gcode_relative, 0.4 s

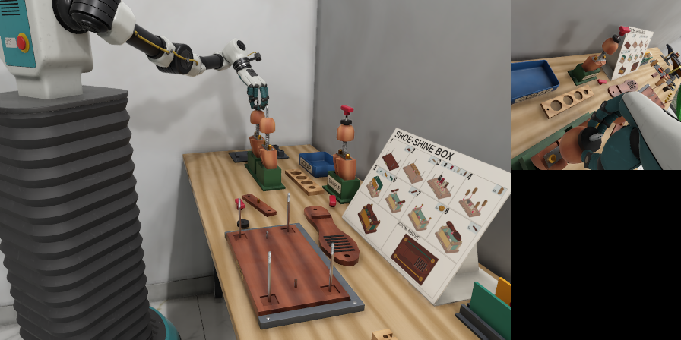R 605 -281 258, 0 0 -100, -25 -97 0, 27, tips 14 25 124, 24 68 125, 6 66 125, -10 42 56, -22 42 51. Base. Camera -699 -1090 536, 80 50 -33, 53 -85 -1

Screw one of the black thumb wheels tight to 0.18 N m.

G91 G1 X-0.2 Y-0.4 Z0.2 A0.0 B0.0 C0.0 S41.1
M100 (thumb) -0.4 -10.7 0.3
M100 (index) 0.3 8.9 0.3
M100 (middle) 0.0 9.8 0.2
M100 (ring) 0.6 -0.4 3.1
M100 (little) 0.7 -1.9 3.6
